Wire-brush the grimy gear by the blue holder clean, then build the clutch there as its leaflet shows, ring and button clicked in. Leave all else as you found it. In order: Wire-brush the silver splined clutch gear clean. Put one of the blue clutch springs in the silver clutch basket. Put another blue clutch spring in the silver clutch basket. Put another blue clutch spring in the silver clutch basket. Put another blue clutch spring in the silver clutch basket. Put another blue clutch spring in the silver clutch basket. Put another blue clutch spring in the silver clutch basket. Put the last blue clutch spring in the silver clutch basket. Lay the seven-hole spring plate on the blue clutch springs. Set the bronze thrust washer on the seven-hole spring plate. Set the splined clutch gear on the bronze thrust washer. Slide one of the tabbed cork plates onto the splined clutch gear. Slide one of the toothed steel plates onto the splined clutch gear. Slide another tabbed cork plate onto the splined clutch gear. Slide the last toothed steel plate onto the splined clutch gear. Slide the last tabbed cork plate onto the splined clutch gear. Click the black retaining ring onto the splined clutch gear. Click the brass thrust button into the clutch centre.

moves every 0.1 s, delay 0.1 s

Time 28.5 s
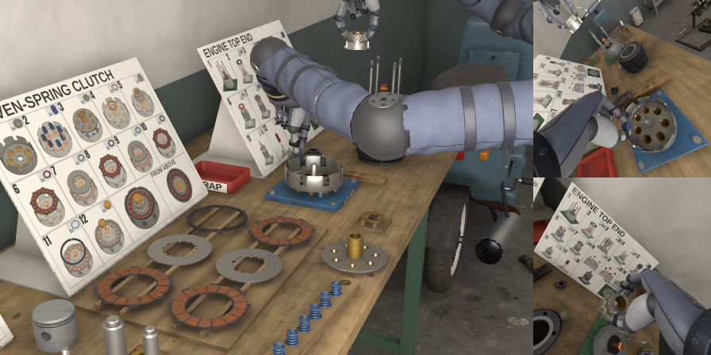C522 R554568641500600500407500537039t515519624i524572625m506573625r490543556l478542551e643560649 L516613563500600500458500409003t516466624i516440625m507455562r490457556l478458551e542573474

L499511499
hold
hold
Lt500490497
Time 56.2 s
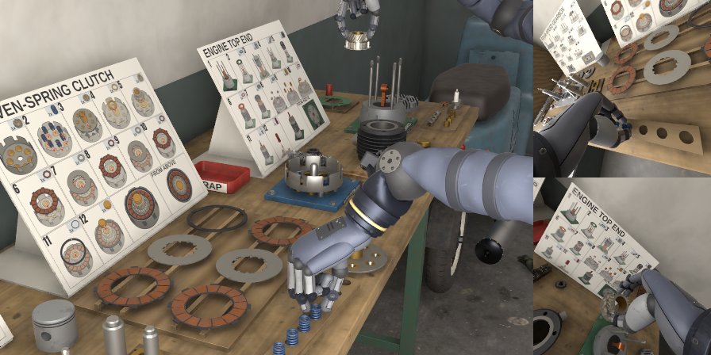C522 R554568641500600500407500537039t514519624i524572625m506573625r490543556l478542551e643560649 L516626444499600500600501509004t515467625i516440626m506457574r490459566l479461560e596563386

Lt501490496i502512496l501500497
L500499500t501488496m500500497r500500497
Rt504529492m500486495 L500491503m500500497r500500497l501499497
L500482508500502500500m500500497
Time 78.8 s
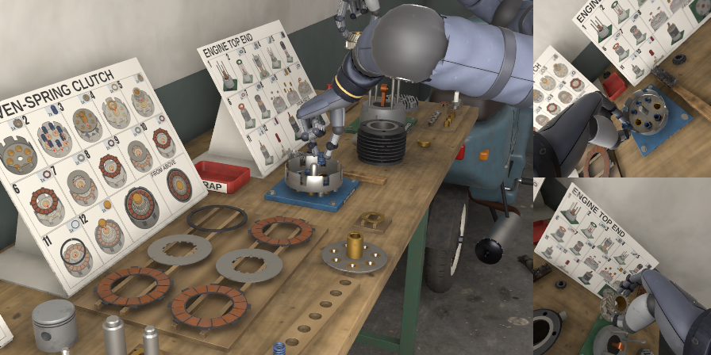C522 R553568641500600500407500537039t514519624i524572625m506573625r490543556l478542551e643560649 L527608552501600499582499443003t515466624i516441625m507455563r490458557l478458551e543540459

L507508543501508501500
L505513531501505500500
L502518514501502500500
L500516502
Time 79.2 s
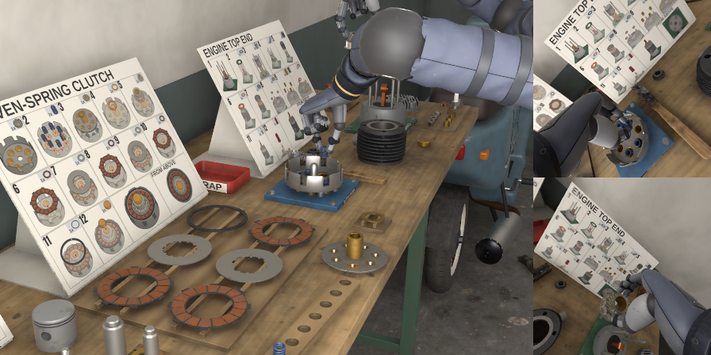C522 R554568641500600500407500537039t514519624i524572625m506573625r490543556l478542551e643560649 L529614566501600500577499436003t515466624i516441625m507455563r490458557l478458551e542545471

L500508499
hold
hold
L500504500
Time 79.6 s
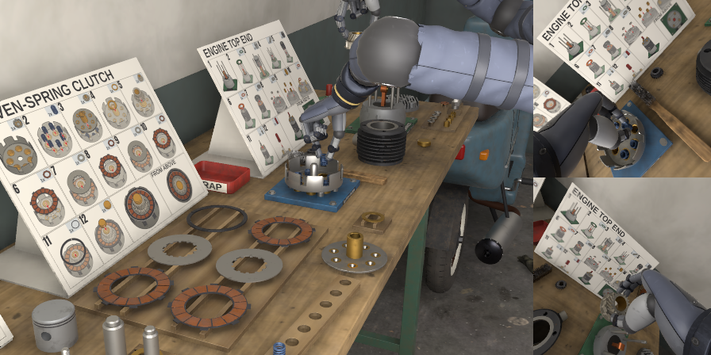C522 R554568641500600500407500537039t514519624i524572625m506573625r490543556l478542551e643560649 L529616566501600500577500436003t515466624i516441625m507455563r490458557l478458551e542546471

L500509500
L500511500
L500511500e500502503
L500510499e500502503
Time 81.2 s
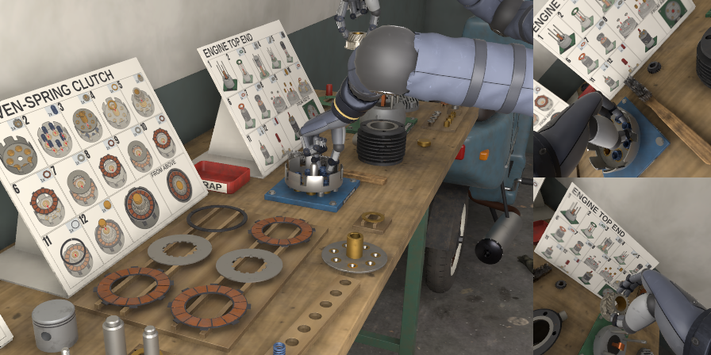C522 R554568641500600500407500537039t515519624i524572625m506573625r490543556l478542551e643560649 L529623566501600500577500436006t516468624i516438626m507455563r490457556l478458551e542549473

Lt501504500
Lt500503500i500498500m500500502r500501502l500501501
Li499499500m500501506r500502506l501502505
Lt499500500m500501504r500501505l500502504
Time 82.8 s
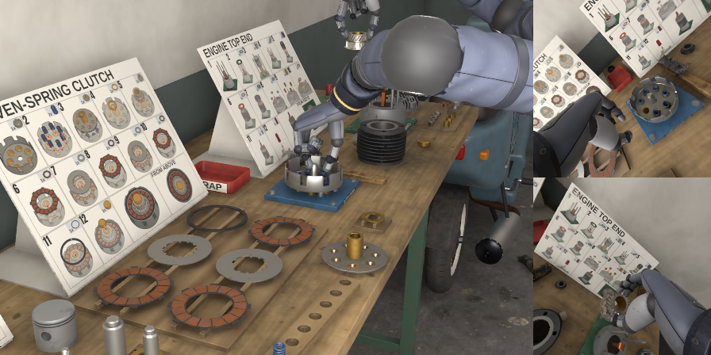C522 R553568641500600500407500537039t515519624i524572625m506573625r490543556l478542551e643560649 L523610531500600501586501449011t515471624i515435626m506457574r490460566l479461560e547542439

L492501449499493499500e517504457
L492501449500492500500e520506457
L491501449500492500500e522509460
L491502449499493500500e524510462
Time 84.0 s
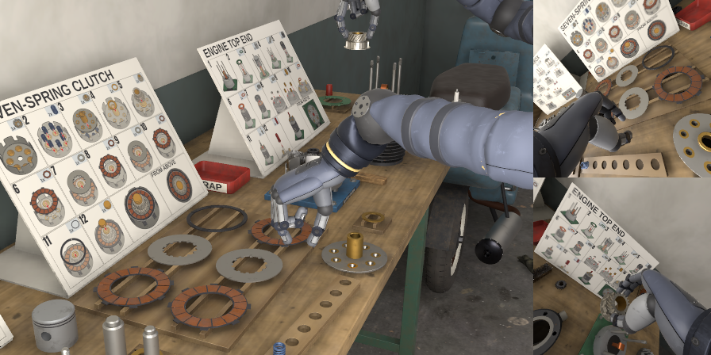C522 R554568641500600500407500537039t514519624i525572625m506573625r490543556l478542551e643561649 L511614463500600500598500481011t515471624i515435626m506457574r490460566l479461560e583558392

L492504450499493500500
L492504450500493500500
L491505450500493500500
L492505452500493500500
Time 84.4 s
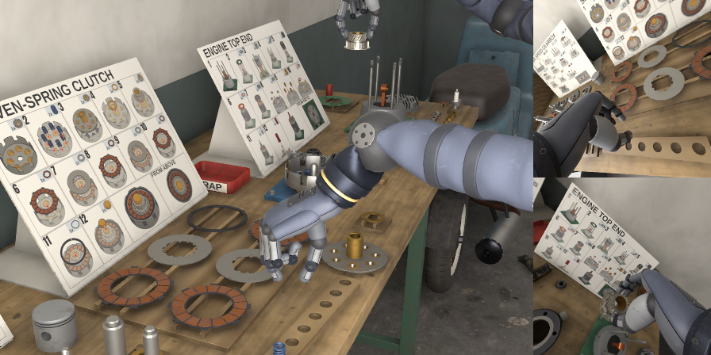C522 R554568641500600500407500537039t514519624i525572625m506573625r490543556l478542551e643561649 L507616440500600500600500492011t515471624i515435626m506457574r490460566l479461560e594563387

L493505456499494500500
L494504464499495501500e513508497
L495505473
Rt504529492 L497503483500498500500
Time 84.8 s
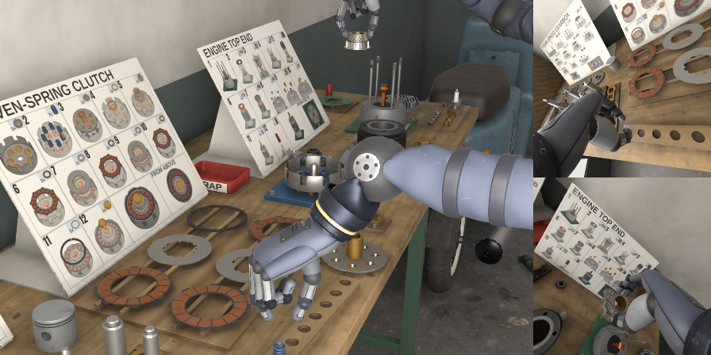C522 R554568641500600500407500537039t514519624i525572625m506573625r490543556l478542551e643560649 L504618424500600500600500499011t515471624i515435626m506457574r490460566l479461560e600566385

L499502492
hold
hold
hold
L501508499
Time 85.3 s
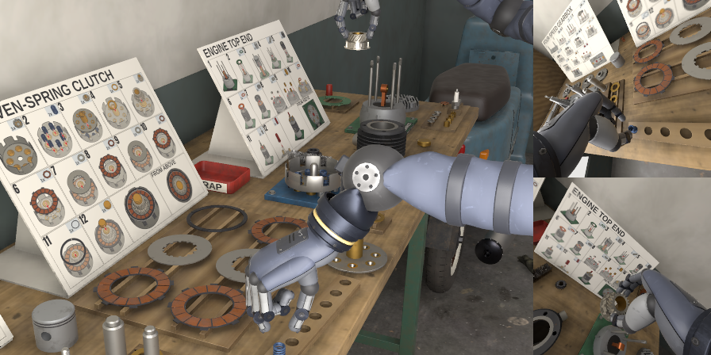C522 R554568641500600500407500537039t515519624i525572625m506573625r490543556l478542551e643560649 L504618422500600500600500500011t515471624i515435626m506457574r490460566l479461560e600566385

L501516498500500501500
L501517498
L501514499
L500507500
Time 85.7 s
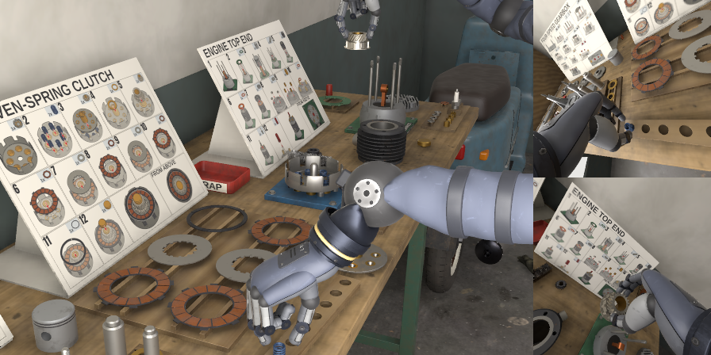C522 R553568641500600500407500537039t515519624i525572625m506573625r490543556l478542551e643560649 L504625421500600500600500500011t515471624i515435626m506457574r490460566l479461560e600566385

hold
hold
Lt500496500i501506500
Lt500495500
Li501507500
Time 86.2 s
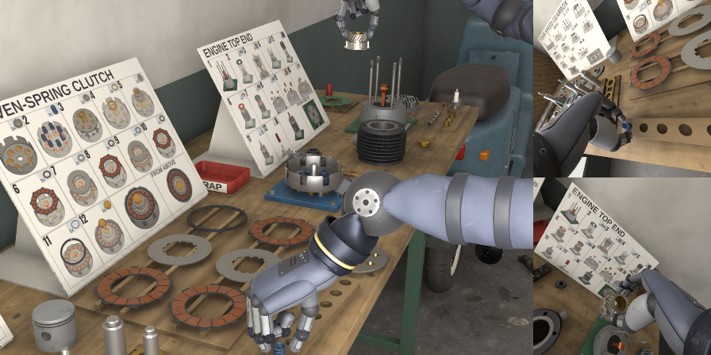C522 R554568641500600500407500537039t515519624i525572625m506573625r490543556l478542551e643560649 L504626421499600500600501500007t515470624i516438626m506457574r490460566l479461560e600566385

Lt499495500i500505500
Lt500497499i500505498
Lt500493498i501509497m500500498r500500498l500500498
Lt501489496i502513495m500500497r500500497l500500497
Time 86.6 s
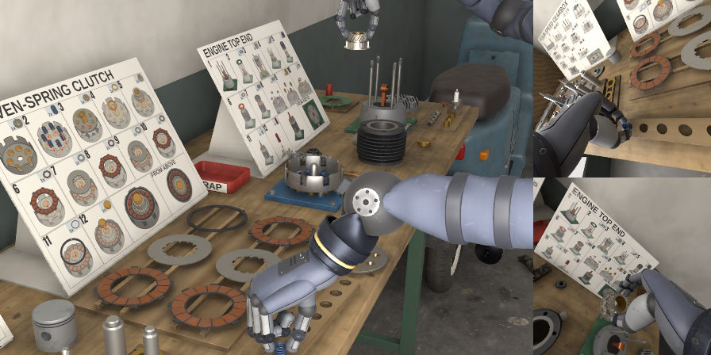C522 R554568641500600500407500537039t515519624i525572625m506573625r490543556l478542551e643560649 L504626421499600500600501500004t515468625i516441626m506457574r490460566l479461560e600566385

Lt501488496i502511496m500500497l501500497
L501498501t501487496i502512496m500500497r500500497l501500497
L501490504m500500497r500500497
L501482509m500500497l500500498
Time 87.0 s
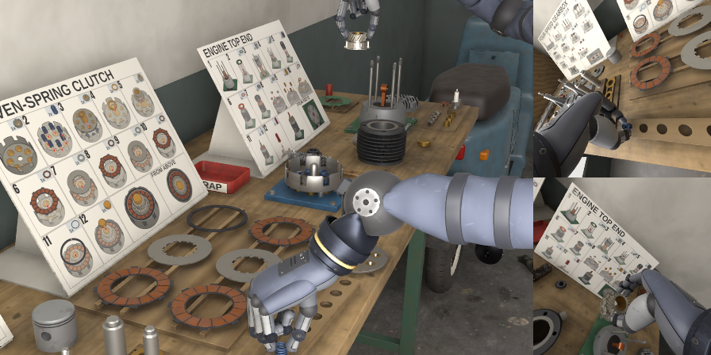C522 R553568641500600500407500537039t515519624i525572625m506573625r490543556l478542551e643560649 L504625422499600500600501500003t515467624i516442626m506456571r490460562l479461556e600566385

L503480523500501500500t502490497i502510497m500500497r500500497l500500498
L505483537500503500500t501493498i501507498m500500497l500500498
L506486546500503500500t501494499i500506499m500500497r499499498l500499499
L507489552500503499500i501507498m500499498
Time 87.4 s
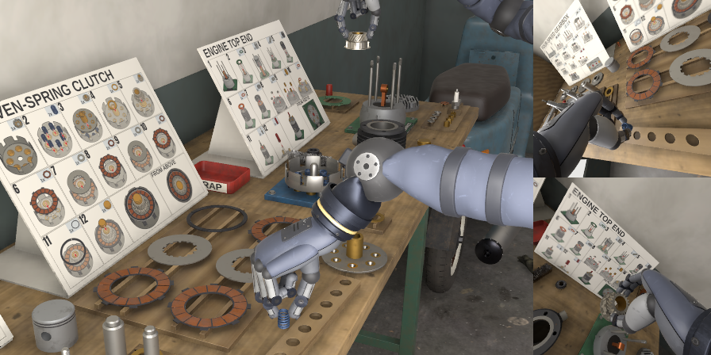C522 R554568641500600500407500537039t515519624i525572625m506573625r490543556l478542551e643560649 L506617434499600500600501498003t515467624i516441626m507456567r491460559l479461553e595563387

L508490553500503499500r499498500l500499500
L508491553501503500500t501492498i501508497l500499500
L507492553501503500500t502490497i501508497r500499499l500499499e469483518
L507493553500503499500t502489497i501509497m500500499r500499498e465480521
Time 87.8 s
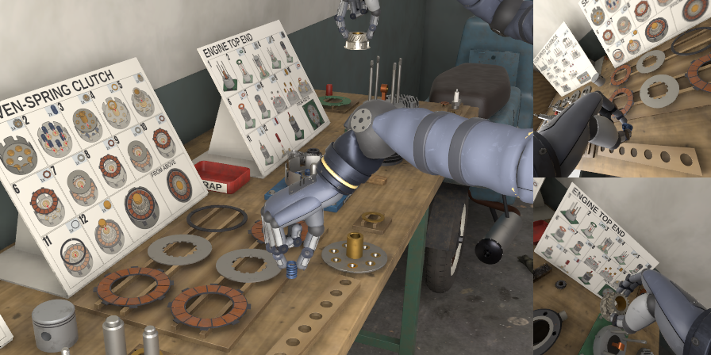C522 R554568641500600500407500537039t515519624i525572625m506573625r490543556l478542551e643560649 L509613458500600500600501493004t515468625i516442626m507455565r490458558l478459553e582557393

L507492553500503500500t502488496i502511496m500500498l500499498e464480526
L508494553500504500500t501488496i502512496e465483529
L508495553500504500500r500499499e465482534
L508495553501503500500m500500499e467483536
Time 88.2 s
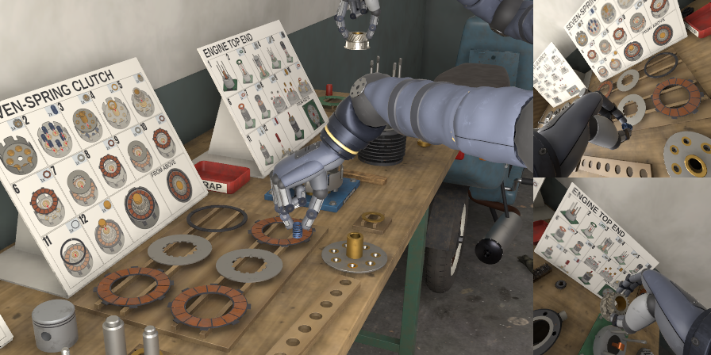C522 R553568641500600500407500537039t515519624i525572625m506573625r490543556l478542551e643560649 L512610482500600500599500488003t515467624i516442626m507455564r490458557l478458551e566549406

L508495553501503500500t501489497i501511496e469484540
L508496554500503500500t501491498i501510497
L507496553500503500500t501494498i501506498
L507497553501504500500t501494499m500500502r500501501l501501501
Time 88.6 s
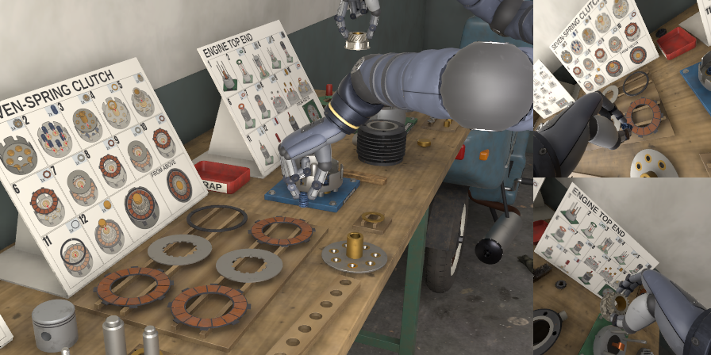C522 R554568641500600500407500537039t515519624i525572625m506573625r490543556l478542551e643560649 L516608506500600500599500483004t515467624i516442626m507455563r490457556l478458551e552543425

L508498553501504500500r500501502l501501502e481490549
L508499553500503500500m500501503
L507500553500503500500
L508502553501503500500
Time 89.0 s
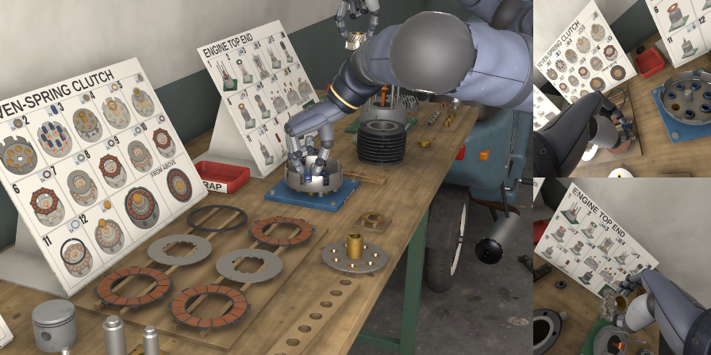C522 R554568641500600500407500537039t515519624i525572625m506573625r490543556l478542551e643561649 L519608530500600500598500478004t515467625i516441626m507456566r490458558l479459553e545540448

L507505548501503500500e493502547
Ri497486496m500487495 L506510540t501492498i501507498r500500501e496503541
L504516524t501491497i501508498m500499499r499500500
L501519508t501490497i501509497r500500499l500500499
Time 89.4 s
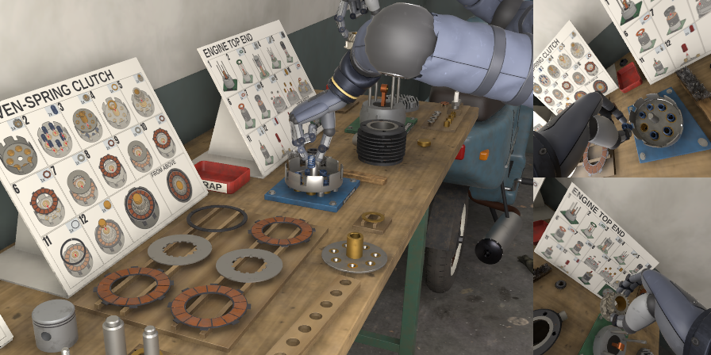C522 R554568641500600500407500537039t515519624i524572625m506573625r490543556l478542551e643560649 L522611550501600500597499475003t515467625i516441626m507456566r490458559l479459553e543542465

L500512500t501492497m500499498r500499498l500499499
Lt500495499i501507498m500500499r500500499l500500499
Lm500500501r500500501l501500501
L501500500500501500500
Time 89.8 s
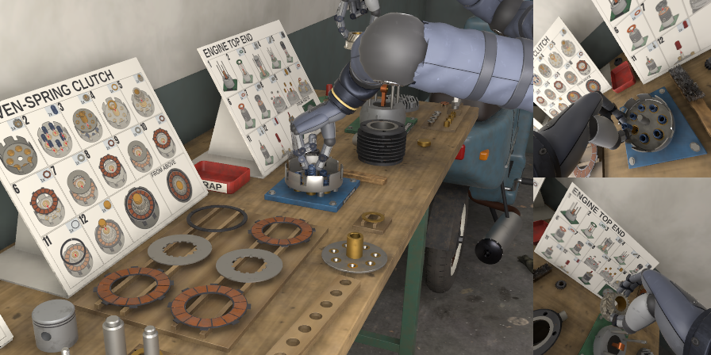C522 R553568640500600500407500537039t516519624i524572625m506573625r490543556l478542551e643560649 L522615550501600501597500475004t515467624i516442626m507455564r490458557l478459552e542544466

L500500500i501506498
hold
Rt502529491i498487497m500487496 L500500499
L500504499
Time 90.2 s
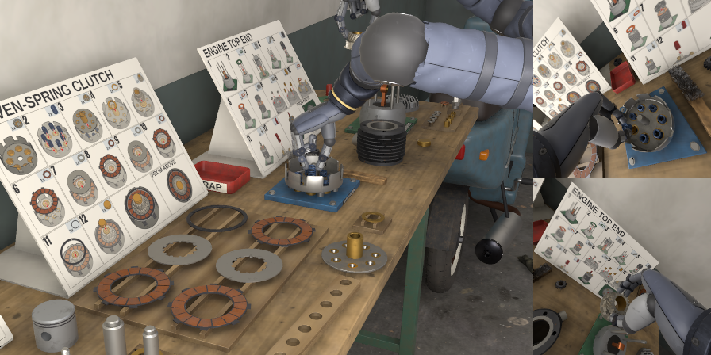C522 R553568641500600500407500537039t515519624i524572625m506573625r490543556l478542551e643560649 L522616550501600500597500474004t515468625i516442626m507455566r490458559l479459553e542544466

L499509499
L499511499
L499511499
L500510500
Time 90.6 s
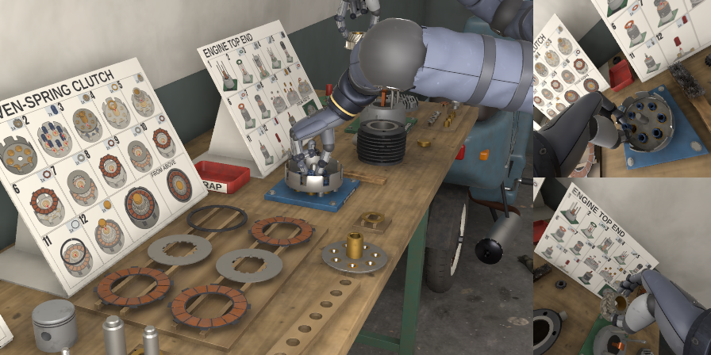C522 R553568641500600500407500537039t515520624i524572625m506573625r490543556l478542551e643560649 L522619550501600500597499474004t515468625i516442626m507455566r490458559l479459553e542547466

L501509500
L501505499
L500501499
hold
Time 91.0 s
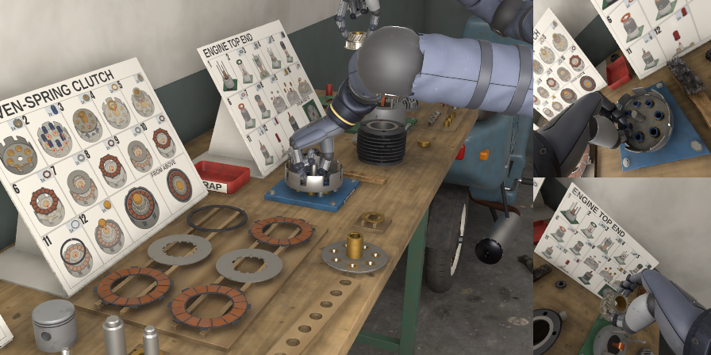C522 R554568641500600500407500537039t515520624i524572625m506573625r490543556l478542551e643560649 L522623550501600500597500474004t515468625i516442626m507455566r490458559l479459553e541548466

hold
L500500500
Rt501528492 Lt501495498i501504499m500501501
Lt500498500i500501500m500500501
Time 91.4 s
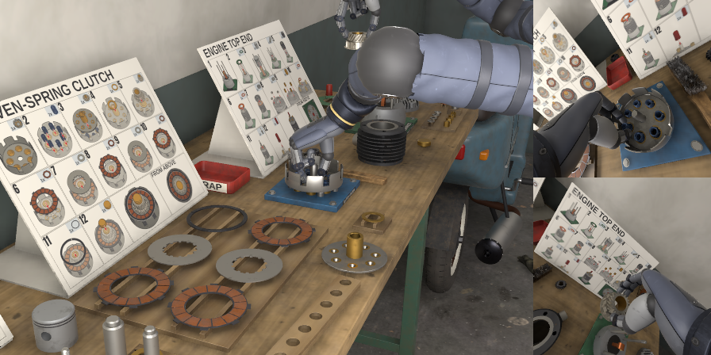C522 R554568641500600500407500537039t515520624i524572625m506573625r490543556l478542551e643560649 L522623550501600500597500474004t515468625i516442626m507455566r490458559l479459553e541549466

Lt500501500i500499500m500499500
Lt500502500i500498499m500499499
Lt500503500i499497500
Lt500504500i499496500
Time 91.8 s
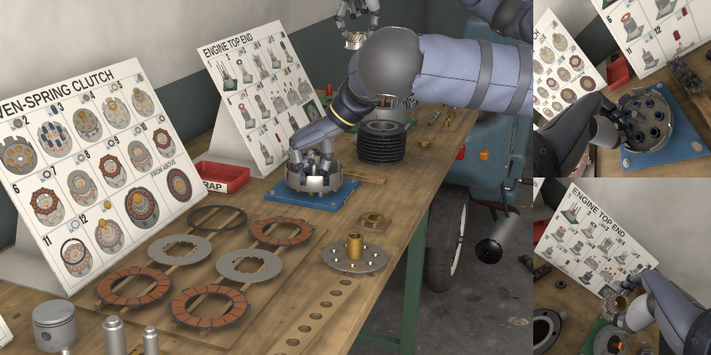C522 R554568641500600500407500537039t514520624i524572625m506573625r490543556l478542551e643560649 L522623550501600500597500474007t515469625i516440625m507455566r490458559l479459553e541549466

Lt500503500i499496500m500500502r500500502l500501502
Lt500501500i500497500m500503505l500500503
Lm500502505r500503504
Lm499499503r500502504l500500503
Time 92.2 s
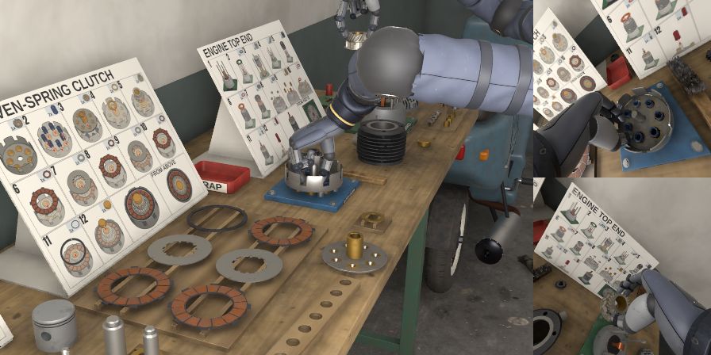C522 R554568641500600500407500537039t514520624i524572625m506573625r490543556l478542551e643560649 L522623550501600500597500474011t515472625i515436625m507457569r490458561l478459555e541549466

L500498499m499500502
L500491499m500500502r500500502e501493499
L500484500m500501503r500500502l500501501e502488500
L501481500m500500502
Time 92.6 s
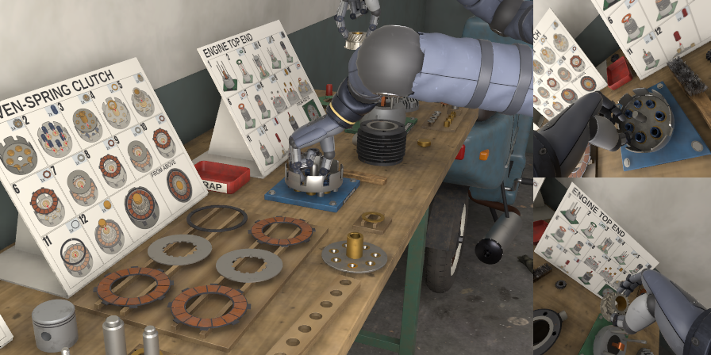C522 R553568641500600500407500537039t514520624i524572625m506573625r490543556l478542551e643560649 L521620550500600501597500474011t515472625i515435626m506457572r490460564l478460558e542546466

L501482500
L500489499l501500501
hold
L500499500l501500501
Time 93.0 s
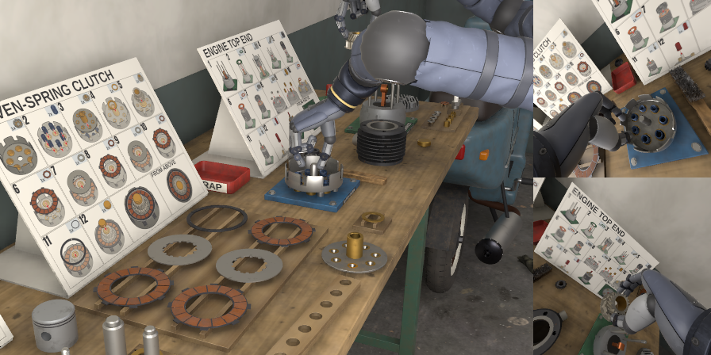C522 R554568641500600500407500537039t514520624i524572625m506573625r490543556l478542551e643560649 L522614550501600500597500474011t515472625i515435626m506457574r490460566l479460559e542543465

hold
hold
Lt500504500i500494501m500500504
Lt500516502i500481502m499496521
Lt500530501i502470501m498475543
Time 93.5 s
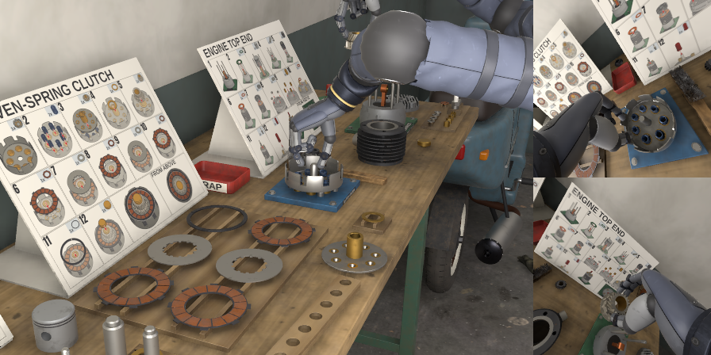C522 R554568641500600500407500537039t514520624i524572625m506573625r490543556l478542551e643560649 L521614550501600500597500474020t515477625i515427627m506457581r490460566l479461560e542543465

Lt500534498i506470498m497451545
Lt500525496i506478496m501449528
Li506489497m502461508
Lm502480500
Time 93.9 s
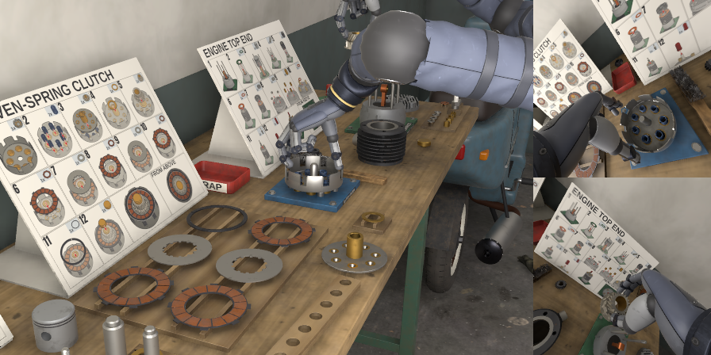C522 R554568641500600500407500537039t514520624i524572625m506573625r490543556l478542551e643560649 L521614550501600500597500474095t515511623i522398625m505403626r490460566l479461560e542543465

hold
Lt500496501i501501500m500502500
L502498493500501500500t500486501i500510500m500512500
L504495484500503500500t500484501i500511500
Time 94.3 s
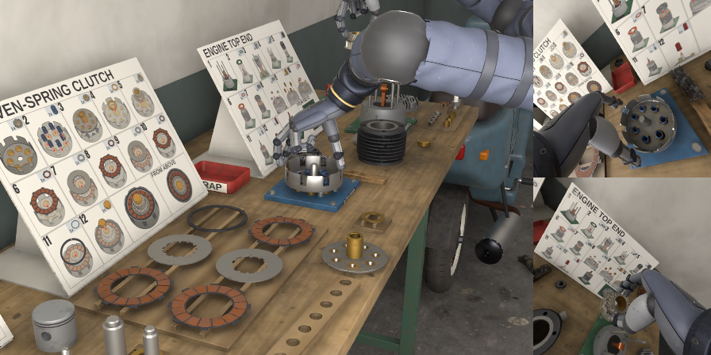C522 R553568641500600500407500537039t514520624i524572625m506573625r490543556l478542551e643560649 L522614549501600500596499474092t515507624i523400626m506400625r490460566l479461560e542543464

L507495473500506501500t500487500i500508499m500512500
L509497463500509501500t500488500i501509499m500512500
L510498456500511500500t500486500i500512500m500512500e510496449
L511499452500512499500t500486500i500513500m501512500
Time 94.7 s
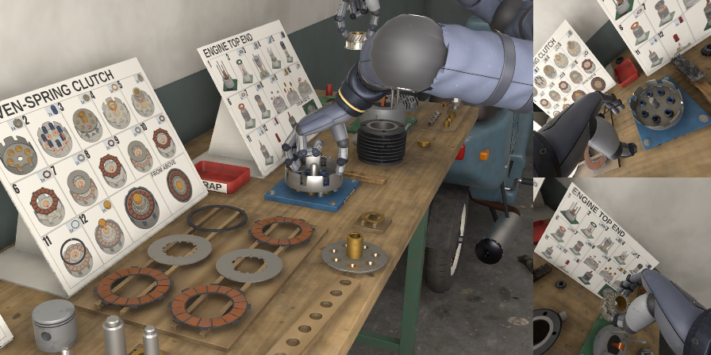C522 R553568641500600500407500537039t514520624i524572625m506573625r490543556l478542551e643560649 L525612534499600500592501462059t515489624i524415625m506416625r490460566l479461560e545542446

L513501451500512499500t500490500i500513500m501512500
L513501451499513500500t500499500i500501500m500501500
L512501451499513500500i500501500m500501500
L512502451500512500500t500501500i500501500m500501500e536511444
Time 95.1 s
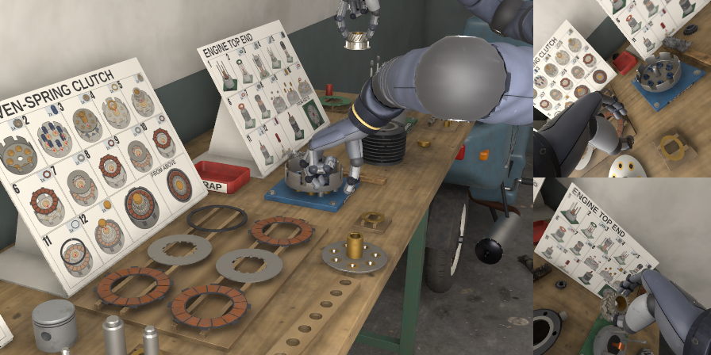C522 R553568641500600500407500537039t514520624i524572625m506573625r490543556l478542551e643561649 L531613512500600500583500444045t515482624i524422625m506423625r490460566l479461560e555546419

L511503454500511500500t500495499i500505500m500505499r500500499l500500499
L510503459500510500500t500496500m500504500r500499500l500501500
L508503467500508499500t500497500i500501500m500502500
L506503475499506499500t500501500i500501500r500500501l500500501
